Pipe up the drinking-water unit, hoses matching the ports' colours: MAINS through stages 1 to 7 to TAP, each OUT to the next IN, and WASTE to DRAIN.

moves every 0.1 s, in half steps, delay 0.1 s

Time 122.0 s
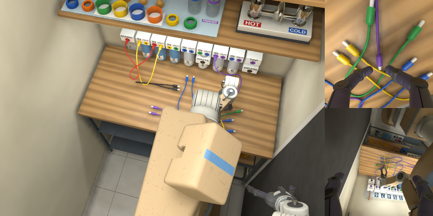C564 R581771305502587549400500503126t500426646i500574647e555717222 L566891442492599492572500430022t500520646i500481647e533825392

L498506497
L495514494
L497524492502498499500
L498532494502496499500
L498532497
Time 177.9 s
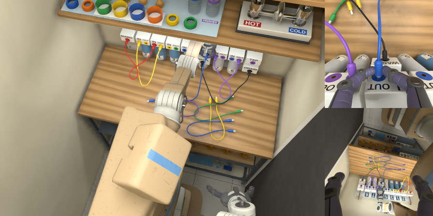C564 R547771305502587549400500504126t500426646i500574647e520717223 L545853504501600504403500524008t500512645i500488645e515784445

L505494524
L504494515
L503494508
L498494501
L496494495
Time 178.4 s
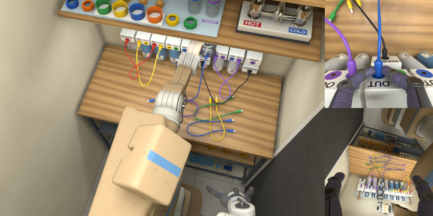C564 R547771305502587549400500504126t500426646i500574647e520717223 L545853505501600505403500524008t500512645i500488645e514786444

L497494492
hold
hold
hold
hold
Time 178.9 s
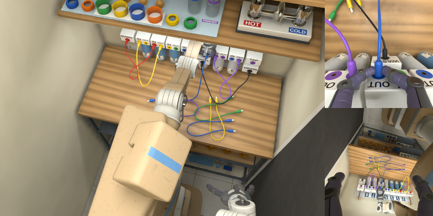C564 R547771306502587548400500504126t500426646i500574647e520717222 L545853504502600506403500524008t500512645i500488646e514789443

L496494495t500471483i500542471
Lt500489495i500517493
L498494497t500501500i500499500
L496492495t500503500i500497500
L494484489t500503500i500497500
L491476479502498499500
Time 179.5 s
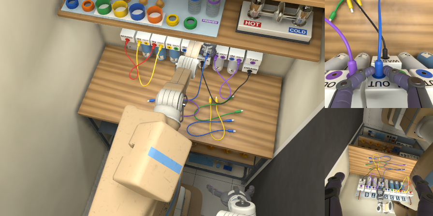C564 R547771305502587549400500504126t500426646i500574647e520717222 L545852504502600506403500524014t500516645i500485646e513789442

L482466453502490499500i500497500
L465462428503482500500t500502500i500497500
L436476420504470502500t500503500
L412498424504460502500t500502501e499584410
L397514435504452502500t500502501e460580418
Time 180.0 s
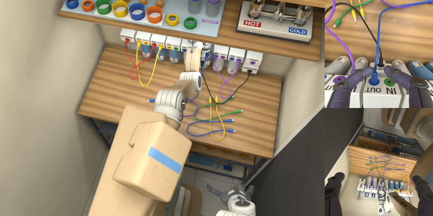C564 R547771305502587548400500504126t500426646i500574647e520717222 L536846490501600510400500508021t500519645i500482646e518808424

L391518447506450501500e442564431
L388522455507446500500i500499500
L391522460508446501500
L391524460508444501500
L396526459509444498500
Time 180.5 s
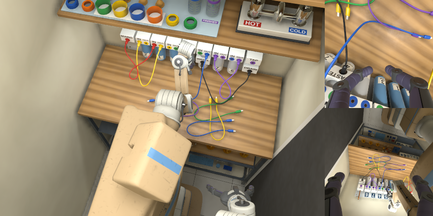C564 R547771306502587548400500504126t500426646i500574647e520717223 L508852478496599515408502462023t500520646i500481646e505821407

L396530459510446497500
L397532461512448496500
L395534462512450496500
L392538462510452497500
L394538460510456497500
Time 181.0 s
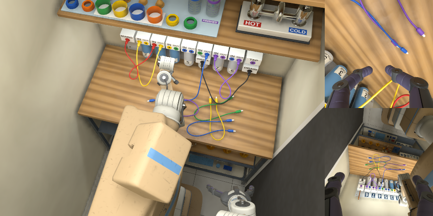C564 R547771305502587548400500504126t500426646i500574647e520717223 L478862467490597522439512422023t500520646i500480646e495826392

L396536459510462497500
L409528464508474497500
L428520472504484499500
L448512482
L467508487
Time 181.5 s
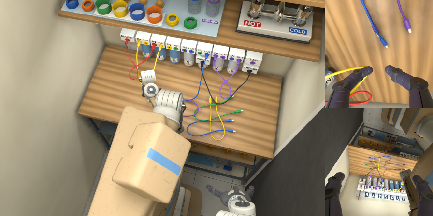C564 R547771306502587549400500504126t500426646i500574647e520717223 L458869459487596525458518411023t500520646i500480646e495826386

hold
L493498498
hold
hold
L499498498
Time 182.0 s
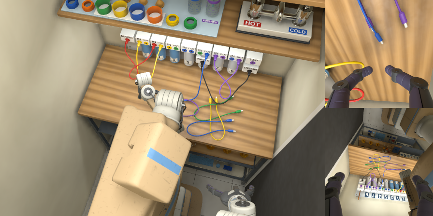C564 R547771306502587548400500504126t500426646i500574647e520717223 L455870458487596525457517411023t500520646i500480646e495826387

B505501500
B515503500
B525506500
B533508500
B539509501
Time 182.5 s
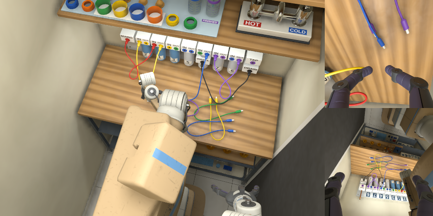C564 R556771305502587549400500504126t500426646i500574647e529717223 L464870458487596525457518411023t500520646i500480646e504826386

B542510501
B542510501
B538509500
B533508500
B524506500
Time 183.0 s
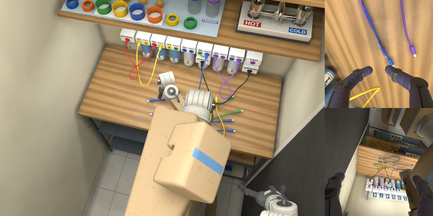C564 R578771305502587548400500504126t500426646i500574647e550717222 L486870458487596525457517411023t500520646i500480646e525826386

B514503500
hold
hold
hold
hold
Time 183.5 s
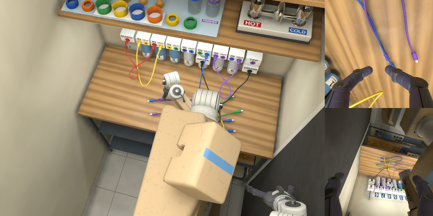C564 R580771305502587548400500504126t500426646i500574647e554717222 L488870458487596525458517411023t500520646i500480646e529826386

hold
hold
hold
hold
hold
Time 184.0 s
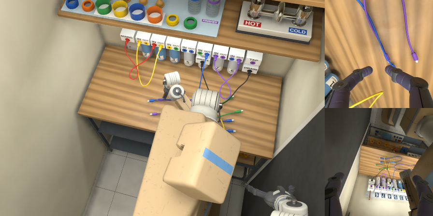C564 R581771305502587548400500504126t500426646i500574647e554717222 L489870458487596525457517411023t500520646i500480646e529826386

hold
L489504489
L473512475499498498500
L453524458492482496500
L439534446487466493500
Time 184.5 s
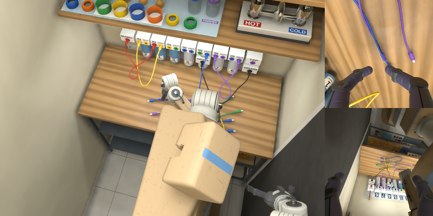C564 R581771305502587548400500504126t500426646i500574647e554717222 L484873453487597522462516409023t500520646i500480646e529826386

L429544441480450490500
L433550443476444491500
L442554451478454494500
L455554461486470498500
L477542477494486499500
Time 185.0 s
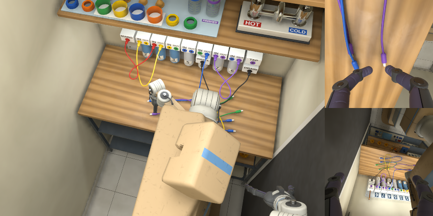C564 R581771305502587549400500504126t500426646i500574647e554717223 L469887440489599501501501400023t500520646i500480646e517826386

L490528490
L498514497
hold
hold
hold
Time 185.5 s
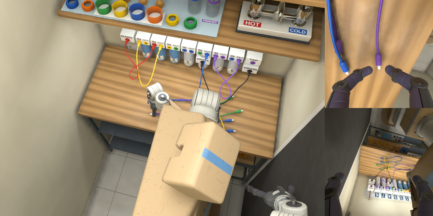C564 R581771305502587548400500504126t500426646i500574647e554717223 L468891438489599500503500400023t500520646i500480646e516825385

hold
hold
L497498500
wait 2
L497506500
L496516498500498500500
L496528498
L496534498500498500500
L497532500
